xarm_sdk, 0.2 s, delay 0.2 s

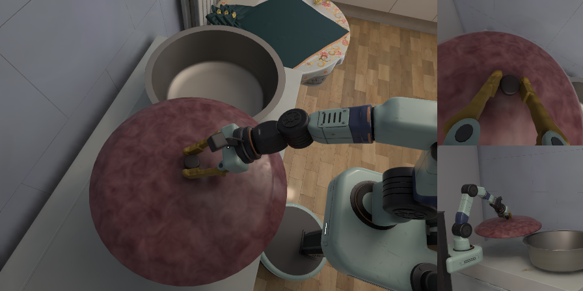R 496 75 282, 78 32 -54, 37 -93 -1, 32. Camera 388 231 736, 13 -42 -90, -95 -32 1
arm.set_servo_cartesian([496.0, 74.8, 281.8, -179.0, -57.1, 20.9])
arm.set_gripper_position(271)

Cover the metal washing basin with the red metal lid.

arm.set_servo_cartesian([516.4, -30.1, 282.5, -179.4, -57.3, 7.8])
arm.set_gripper_position(192)
